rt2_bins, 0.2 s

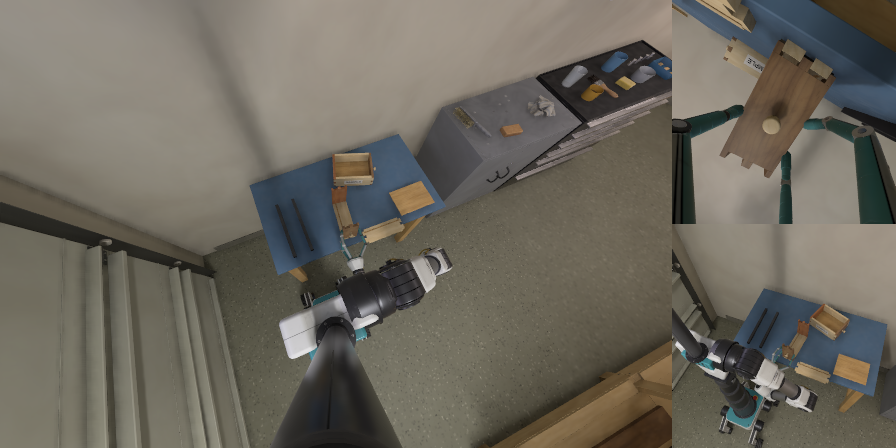R 357 -220 107, 99 -11 0, 11 99 -1, 81, tips 0 -69 198, 28 21 198, -29 21 199. Base. Camera 24 -31 1223, 33 -13 -93, -38 -92 0

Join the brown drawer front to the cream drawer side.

0 128 128 125 128 128 128 159 128 128 128 128 128 128 128 128 128 128 128 128
